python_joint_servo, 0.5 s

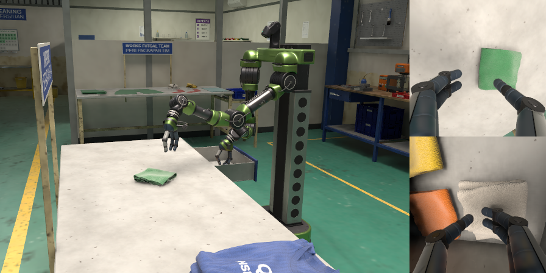R joints -56 -8 115 -42 -77 -125, 376 51 713, 20 0 -98, -98 0 -20, 14, tips 0 -16 145, 12 15 147, -12 15 147. L joints 8 53 61 -31 -76 -141, 795 396 932, 10 12 -99, 64 75 16, 56, tips 0 37 145, 12 -36 147, -12 -36 147. Torso joints 488. Base. Camera 1231 2202 1441, -31 -92 -23, -95 32 1
right.servo_j([-0.983, -0.132, 2.005, -0.732, -1.340, -2.188])
right.gripper.move(0.014)
right.move_thumb(0.000, -0.016, 0.145)
right.move_index(0.012, 0.015, 0.147)
right.move_middle(-0.012, 0.015, 0.147)
left.servo_j([0.146, 0.932, 1.064, -0.543, -1.318, -2.467])
left.gripper.move(0.056)
left.move_thumb(0.000, 0.037, 0.145)
left.move_index(0.012, -0.036, 0.147)
left.move_middle(-0.012, -0.036, 0.147)
torso.move(0.488)
base.move(0.000, 0.000, 0.000)

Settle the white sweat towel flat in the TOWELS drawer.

right.servo_j([-1.010, -0.099, 1.968, -0.725, -1.366, -2.169])
right.gripper.move(0.015)
right.move_thumb(0.000, -0.016, 0.146)
left.gripper.move(0.057)
left.move_thumb(0.000, 0.038, 0.145)
